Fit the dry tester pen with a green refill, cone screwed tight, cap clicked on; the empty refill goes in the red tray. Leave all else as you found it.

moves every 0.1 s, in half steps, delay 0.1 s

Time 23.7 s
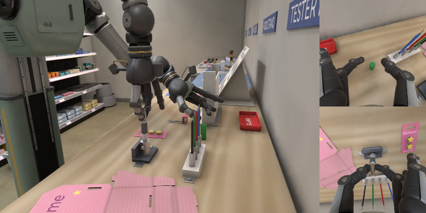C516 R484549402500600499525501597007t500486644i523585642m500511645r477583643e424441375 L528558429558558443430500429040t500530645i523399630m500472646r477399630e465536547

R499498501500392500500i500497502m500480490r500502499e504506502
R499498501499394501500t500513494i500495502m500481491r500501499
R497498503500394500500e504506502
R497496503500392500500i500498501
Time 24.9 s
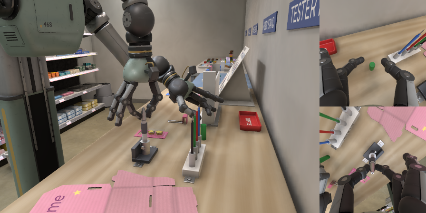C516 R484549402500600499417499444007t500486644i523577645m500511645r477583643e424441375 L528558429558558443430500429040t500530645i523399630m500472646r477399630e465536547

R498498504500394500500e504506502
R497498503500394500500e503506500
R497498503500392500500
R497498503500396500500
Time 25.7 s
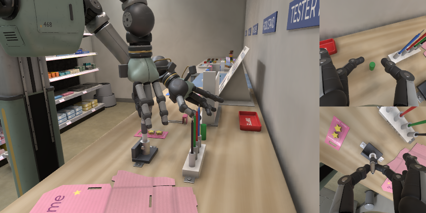C516 R484549402500600499550499413007t500487644i523577645m500512646r477583643e424437378 L528558429558558443430500429040t500530645i523399630m500472646r477399630e465536547

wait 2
Rt500506498m500490496r500499500
R497498503501504501500t500499500m500499500r500501500
R497498503501506501500m500501500r500501500
R497498503500516500500t500499500
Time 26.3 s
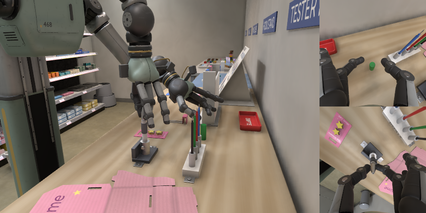C516 R484549402500600499552499415009t500487644i523577645m500513646r477582643e424436378 L528558429558558443430500429040t500530645i523399630m500472646r477399630e465536547

R499498501500550500500t500499500r500499500
R497498500500586500500t500498500m500500499
R497498500499602499500t500497500m500501499
R499500501499604499500t500498500
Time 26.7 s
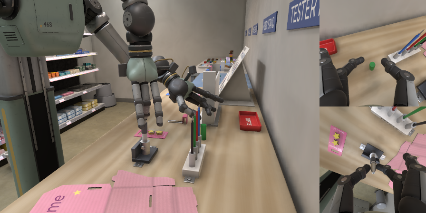C516 R484549402500600499518499402013t500485644i523577645m500515646r477582644e424439376 L528558429558558443430500429040t500530645i523399630m500472646r477399630e465536547

R499498501500604500500t500499500i500502499r500502499e502522493
R499498501500602500500t500499500i500508496m500501500r500507496
R499498501500602500500i500512494m500501501r500511493
R499498501500604500500t500498501i500514492m500501501r500512492
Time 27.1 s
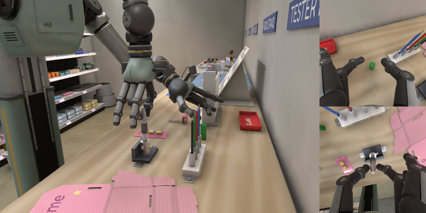C516 R484549402500600499443499418015t500483644i523580644m500516646r477585642e423444374 L528558429558558443430500429040t500530645i523399630m500472646r477399630e465536547

R499498501500602500500i500513491r500511492
R497500500499602499500t500498501i500512492m500501500r500509493e502518496
R497500500499604499500i500509494r500506495
R499496501500602500500i500506495r500504496e504506502
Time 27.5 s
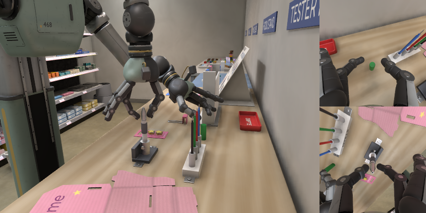C516 R483549402500600499402499482018t500482645i523596634m500517647r477598633e423449371 L528557429558558443430500429040t500530645i523399630m500472646r477399630e465536547

R499498501500602500500e504498504
R500498503500604500500i500502498
R499500501500604500500e503500503
R497498500500602500500
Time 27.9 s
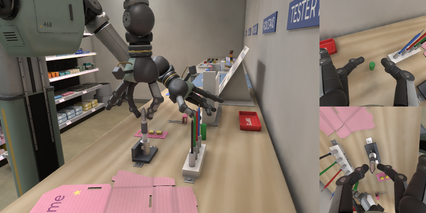C516 R484549402500600499418500557019t500481645i523602630m500518646r477602630e423450371 L528558429558558443430500429040t500530645i523399630m500472646r477399630e465536547

R499496501500602500500r500501500e503496503
R497500500500604500500
R499498501499604499500e504506502
R497500503500604500500e503498503
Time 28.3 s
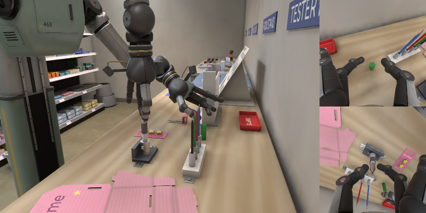C516 R484549402500600499482501598019t500481645i523602629m500518646r477603629e423450371 L528557429558558443430500429040t500530645i523399630m500472646r477399630e465536547

R499496501501602499500
R499498501500604500500e503498503
R499500501500602500500e505498506
R499496501499602499500e503502503
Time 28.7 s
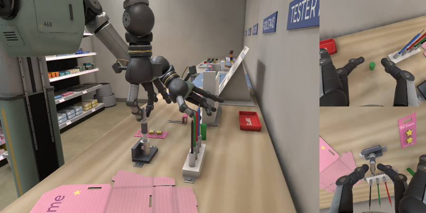C516 R484549402500600499558501581019t500481645i523602629m500518646r477603629e423450371 L528558429558558443430500429040t500530645i523399630m500472646r477399630e465536547

R496498501500604500500e503500503
R499498501500604500500
R499498501500602500500e504498504
R496500501501602499500e504498504
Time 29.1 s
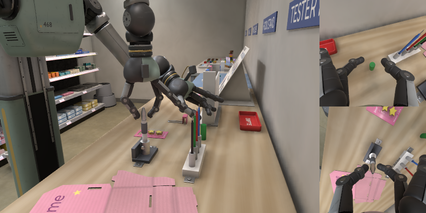C516 R484549402500600499599501517019t500481645i523602629m500518646r477603629e423450371 L528557429558558443430500429040t500530645i523399630m500472646r477399630e465536547

R499498501499596499500
R497498500499588499500
R499498501500556500500
hold
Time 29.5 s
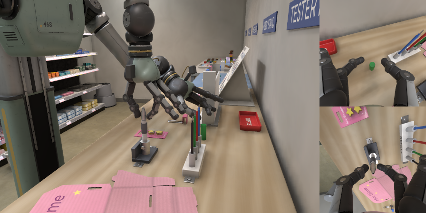C516 R484549402500600499585500447019t500481645i523602629m500518646r477603629e422452370 L528557429558558443430500429040t500530645i523399630m500472646r477399630e465536547

hold
hold
Rt500504500m500497500 Lt500496500m500503501
Rt500505500m500495500 Lt500493500m500506501
R499498501500498500500t500505500 Lt500490500m500509500
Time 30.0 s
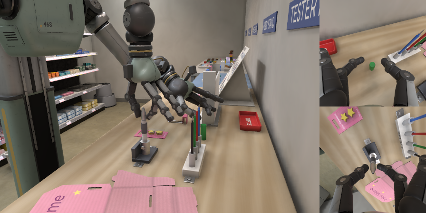C516 R484549402499600499580500440018t500482645i523602629m500517646r477603629e423452370 L528558429558558443430500429039t500529645i523399630m500472646r477399630e465536547

R499498501500492500500t500505500m500495500 Lt500495500m500506500
R499498501500464500500t500501500m500499500e501488504 Lt500495500m500506500
R497498503500434500500t500508497i500498502m500488495r500498501 Lt500497499i500499499m500504499r500499499
R497498503500410500500t500515493i500494505m500477489r500496504 Lt500490497i500501501m500514495r500501501
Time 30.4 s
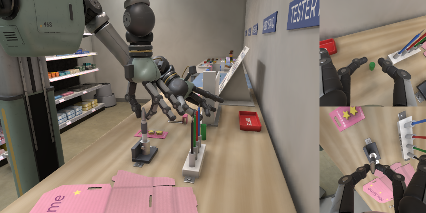C516 R484549402499600499587500450011t500485645i523602629m500514647r477603629e423451371 L528558429558558443430500429024t500521645i523399630m500480647r477399630e465536547

R499498501500400500500t500520490m500470483r500494505e504478510 Lt500498500i500499499m500502500r500499499
R499498501500394500500t500519490i500494505r500494505 Lt500494498i500500499m500508497r500500499
R497498503500394500500t500520490i500494505m500471484r500494505 Lt500502501i500498498m500495502r500498498
R499498501500392500500i500493505r500494505e507478513 Li500497497r500497497
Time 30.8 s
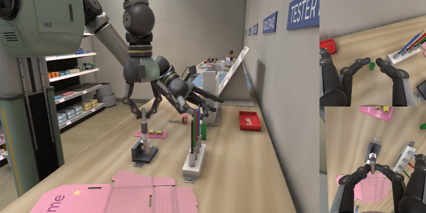C516 R484549402500600499598500521007t500487644i523597634m500512646r477597634e423447372 L528558429558558443430500429011t500516644i523400631m500487645r477400631e465536547

R499498501500392500500i500493505r500493505 Li500497498r500497498
R498496504500392500500i500494504
R498498504500394500500i500494504 Li500497497r500497497
R500498503500392500500r500497502e505494509 Li500498498r500498498
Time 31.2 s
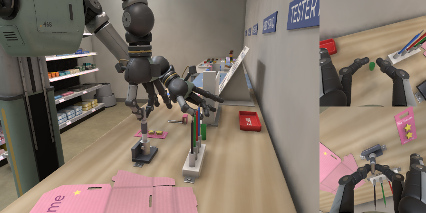C516 R484549402500600499552501586007t500487644i523589640m500511646r477590639e423442374 L528558429558558443430500429016t500517644i523399631m500484646r477399631e465536547

R498496504500392500500e504502504
R498498504500392500500e506506503
R498498504500392500500e504506502
R498498504500394500500e506504503
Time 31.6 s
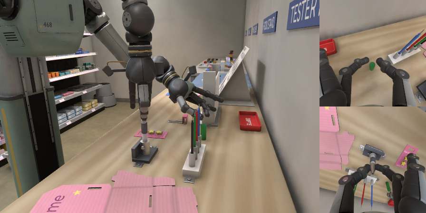C516 R484549402500600499472501596007t500487644i523585642m500511646r477587641e423441375 L528558429558558443430500429016t500518645i523398629m500484646r477398629e465536547

R498498504500392500500e506504503
R498498504500392500500e504500504
R498498504500392500500e504506502
R497498506499394499500
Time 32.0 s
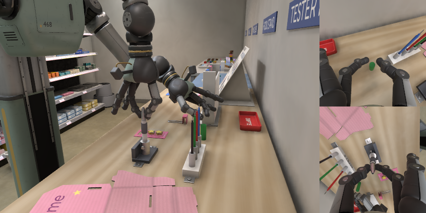C516 R484549402500600500411500546007t500487644i523585642m500511646r477587641e423441375 L528558429558558443430500429016t500518645i523398629m500484646r477398629e465536547

R497498503499392499500e505498506
R497496503499392501500e504506502
R497498503499392501500
R497498503500394500500e501502501
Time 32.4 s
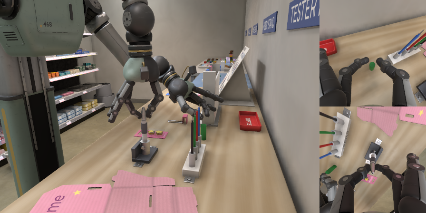C516 R484549402500600499406499467007t500487644i523585642m500511646r477587641e424441375 L528558429558558443430500429016t500518645i523398629m500484646r477398629e465536547

R497496503500394500500e501502501
R497498503500400500500e503508500
R497496503500412500500 L497496500
R497490503500446500500 L489492497
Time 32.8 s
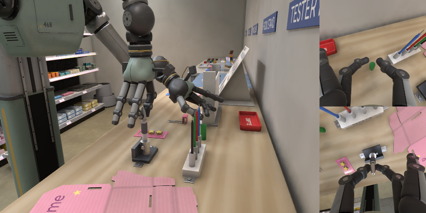C516 R484548402500600499457499410007t500487644i523585642m500512646r477587641e424441375 L528558429558558443430500429016t500518645i523398629m500484646r477398629e465536547

R497482503 L473484492499498499500
R499474501500498500500 L451472483497496497500
R499466501 L430458472496494496500e509492486
R497454500 L416454466495494494500e526478478
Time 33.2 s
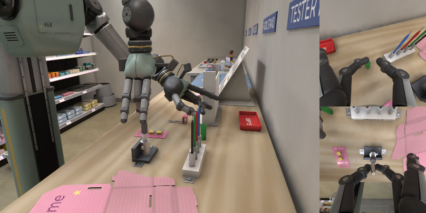C516 R484545402500600499480499402007t500488644i523585643m500512646r477587641e423438376 L522554427559557443431500428016t500518645i523398629m500484646r477397629e465536546

R496446496501500499500 L409456462496494493500e542464469
R496454484504502496500 L402462460495492494500e559446449
R495466469507502490500 L401466459495492494500e570424426
R492470447513502485500 L397476457495494494500
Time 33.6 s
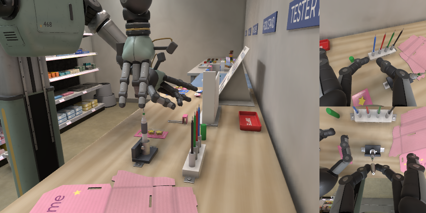C516 R483535401501600500480501402007t500488644i523585643m500512646r477587641e418433374 L502545419564553444435500424016t500518645i523397629m500484646r477397629e474528540

R488470429519504479500 L397484457495494494500
R484472416521504475500 L412494465497494494500
R486474415522504474500e399540436 L432500471497496494500
R487476416522504474500e403556443 L464508476497496497500
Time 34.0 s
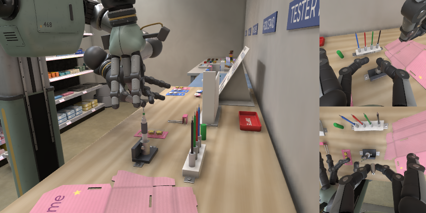C516 R482529387516598513479516404007t500488644i523585643m500512646r477587641e400435361 L482542411569548446438500421017t500518645i523397629m500484646r477397629e486506516

R490478416522504474500 L495514480
R490482419522504477500 L513516485
R488486418522504477500 L519514488
R487490422521504475500 L511506495
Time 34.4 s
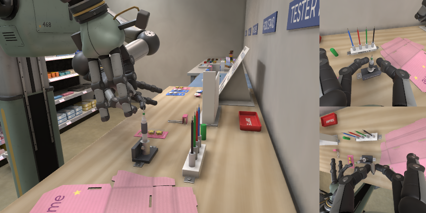C516 R480525367535589529481537409007t500488644i523585643m500512646r477587641e379446351 L479545405571546447440500420017t500518645i523397629m500484646r477397629e483506509

R488492426520504478500
R492494447513502485500 L499498501
R495496472507502490500
R500496492
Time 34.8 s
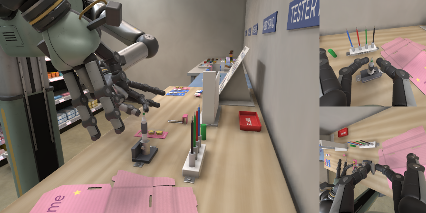C516 R478523352549578539486552416007t500488644i523585643m500512646r477587641e370453349 L481546404571546447440500420017t500518645i523397629m500484646r477397629e482508510

hold
R498496504500500500500
R497498503
hold
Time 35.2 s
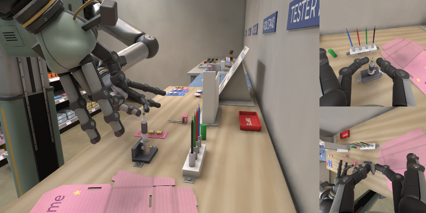C516 R478523350550576540486553416007t500488644i523585643m500512646r477587641e369453348 L481546404571546446440500420017t500518645i523397629m500484646r477397629e482508510

hold
hold
R500496506
hold
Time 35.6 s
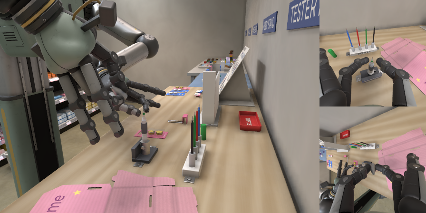C516 R478523350550576540486553417007t500488644i523585643m500512646r477587641e369454348 L481546404571546446440500420017t500518645i523397629m500484646r477397629e482508510

hold
hold
L501506501t500497500m500503500
L506514500t500496500m500504500
L504510502m500504500
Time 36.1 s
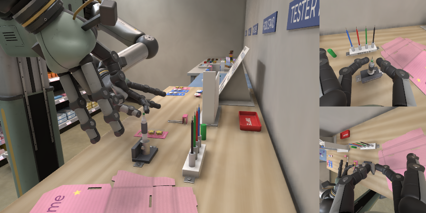C516 R478523350550576540486553417007t500488644i523585643m500512646r477587641e369453348 L481547404571546446440500420014t500517645i523397629m500485646r477397629e481509510

Lt500496500m500504500
Lt500496500m500504500
L497496503t500496500m500504500
L499484501t500496500m500505500
